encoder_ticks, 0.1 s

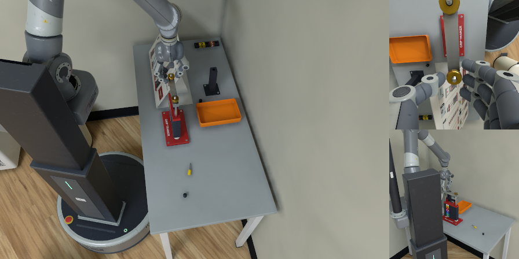R joints 15 23 -47 125 12 49 164, 290 -354 1060, 0 0 -100, -24 97 0, 31, tips 0 -28 176, 30 22 178, 0 26 179, -30 23 177. Torso joints 873. Base. Camera -561 -576 1981, 54 7 -84, 17 -99 3
2223,2306,1512,3470,2187,2606,3916,31,0,-28,176,30,22,178,0,26,179,-30,23,177,873,0,0,2048

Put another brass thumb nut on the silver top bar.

2224,2306,1513,3470,2186,2605,3913,36,0,-30,176,30,27,178,0,29,178,-30,27,177,873,0,0,2048
